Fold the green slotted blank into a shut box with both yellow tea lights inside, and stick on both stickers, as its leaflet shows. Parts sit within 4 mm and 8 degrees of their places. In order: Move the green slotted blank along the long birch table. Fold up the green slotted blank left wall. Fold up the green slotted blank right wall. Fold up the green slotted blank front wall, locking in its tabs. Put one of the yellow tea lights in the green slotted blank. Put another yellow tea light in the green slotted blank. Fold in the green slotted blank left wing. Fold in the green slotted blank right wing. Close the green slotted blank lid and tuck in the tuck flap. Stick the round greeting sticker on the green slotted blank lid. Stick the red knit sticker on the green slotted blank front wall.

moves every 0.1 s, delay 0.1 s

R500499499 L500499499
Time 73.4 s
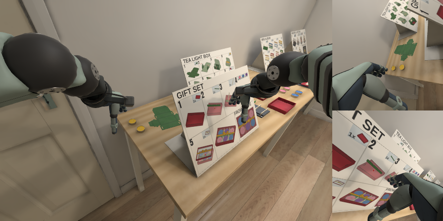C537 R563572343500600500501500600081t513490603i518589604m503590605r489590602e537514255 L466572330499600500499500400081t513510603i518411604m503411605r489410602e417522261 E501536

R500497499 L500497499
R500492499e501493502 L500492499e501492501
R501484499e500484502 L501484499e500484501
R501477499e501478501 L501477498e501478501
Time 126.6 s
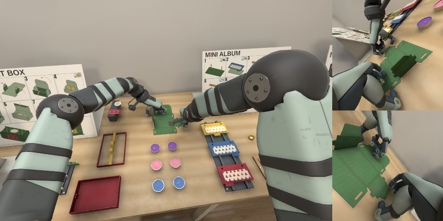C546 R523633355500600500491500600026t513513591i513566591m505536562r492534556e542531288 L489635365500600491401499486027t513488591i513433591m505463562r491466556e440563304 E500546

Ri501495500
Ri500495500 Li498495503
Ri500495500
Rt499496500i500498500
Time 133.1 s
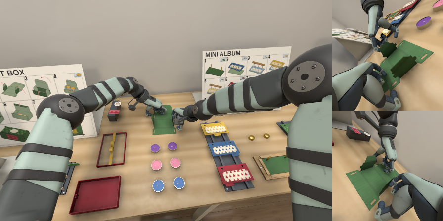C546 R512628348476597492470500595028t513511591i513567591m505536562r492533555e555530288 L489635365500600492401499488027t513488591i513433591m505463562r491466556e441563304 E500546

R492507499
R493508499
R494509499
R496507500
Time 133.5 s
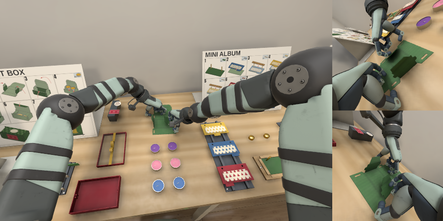C546 R508631348475596492470500595028t513511591i513567591m505536562r492533555e553532290 L489635365500600492401499488027t513488591i513433591m505463562r491466556e441563304 E500546

R498504500
hold
hold
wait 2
R503496500
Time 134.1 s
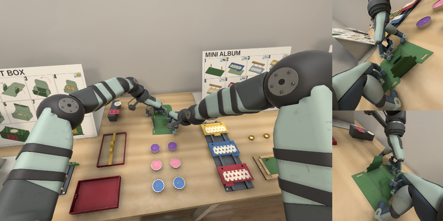C546 R507632348475596492470500595028t513511591i513567591m505536562r492533555e552532290 L489635365500600492401499488027t513488591i513433591m505463562r491466556e441563304 E500546

R506489500
R513482501
R519479502
R524478503500500498500
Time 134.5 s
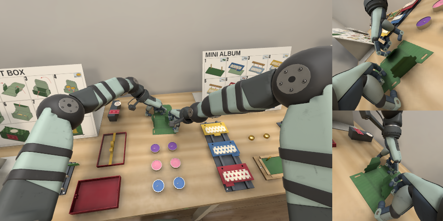C546 R511627348475596493470500595028t513511591i513567591m505536562r492533555e556528287 L489635365500600492401499488027t513488591i513433591m505463562r491466556e441563304 E500546

R527480502501500496500 Li498493503
R522486502501500496500
R512493501
hold
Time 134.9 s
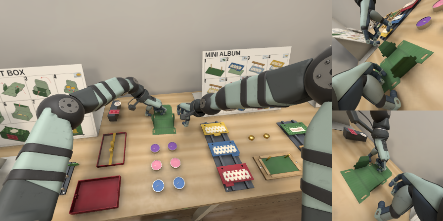C546 R520620349479598493470500595028t513511591i513567591m505536562r492533555e560524283 L489634365500600492401499487027t513488591i513433591m505463562r491466556e441563304 E500546

hold
hold
hold
hold
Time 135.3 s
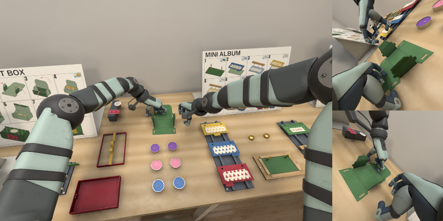C546 R521620349479598493470500595028t513511591i513567591m505536562r492533555e560524283 L489635365500600492401499488027t513488591i513433591m505463562r491466556e441563304 E500546

R500501501 Li498492503
hold
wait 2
R495498502502490499500t501504500i501497500 L500492498t500496500i500502501
R489497504503480498500t501506500i501495500 L499477497499499501500t500495500i500505501
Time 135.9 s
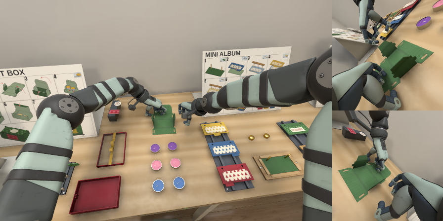C546 R520620349479598493469500595028t513511591i513567591m505536562r492533555e560525283 L489634365500600492401499488027t513488591i513432592m505463562r491466556e441563304 E500546

R487496505504475498500 L495466494501494501500i501508499
R486495503504475498500i500495500 L488466488503488500500i501507499
R485494503504475498500i500495500 L481473482505481499500
R484495503504475498500i500495500 L478481477505476498500
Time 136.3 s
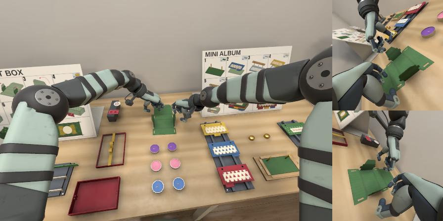C546 R515619351485599492438497578019t514517591i514561591m505536562r492533555e559528286 L485622361500600494403499476020t513483591i514439592m505463562r491466556e429549296 E500546

R485495505504475498500t500501499i500495500 L482490473505473498500t500501500i500503499
R486496505504475498500t500503499i500495500 L490496471505472498500t500495499i501508497m500500498r500500498
R487496504504475498500t501504500i501495500 L501500469505471498500t500501500i500500499m500500501r501500500e475492481
R487496504504475498500t501504500i501495500 L510502468504471498500t501498500i500498501m500500501
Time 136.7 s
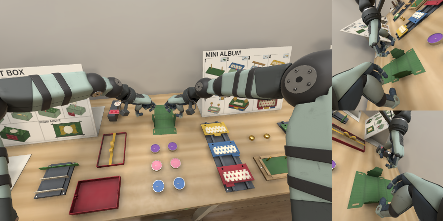C546 R509617353492599494414496550014t514519590i514556592m505536562r492533555e558534291 L479618351504600503420505440015t513481590i515444590m505463561r491466555e414542286 E500546

R487496504504475498500t501504500i501495500 L518505469503472498500r500500501
R487496504504476498500t500503500i500495500 L524509472502474498500
R488498503504478499500t500503500i500495500 L528513480502479498500
R490501503503481499500t500503500i500495500 L529517488502483498500
